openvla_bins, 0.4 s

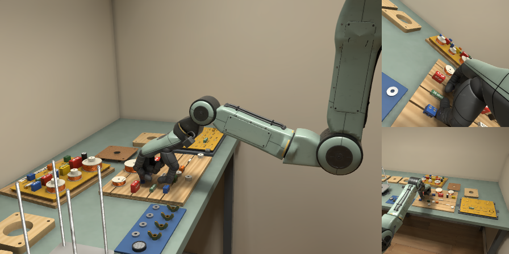R -102 159 1073, -7 94 33, -96 -16 25, 5, tips 22 39 128, 24 74 130, 8 52 89, -13 49 80. Camera 503, -1 -95 -30

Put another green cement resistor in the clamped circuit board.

128 138 131 128 128 128 12 128 128 128 128 128 128 128 128 128 128 128 128
